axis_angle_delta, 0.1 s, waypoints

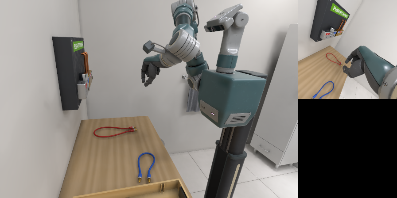R 393 -20 482, 18 -30 -94, 22 -92 34, 2, tips 16 34 122, 16 58 122, 6 44 73, -10 40 65, -21 39 59. Base. Camera 537 576 635, -25 -91 -34, -97 24 6

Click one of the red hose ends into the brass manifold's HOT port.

position: 0.5 -2.3 -3.1; rotation: 0.00 -0.26 -0.97 13.5; gripper: 1.8; thumb: -0.1 -1.1 0.2; index: -0.1 1.1 0.3; middle: 0.0 0.0 0.1; ring: 0.0 0.0 0.1; little: 0.0 0.0 0.1
base: 0.0 -0.1 0.0
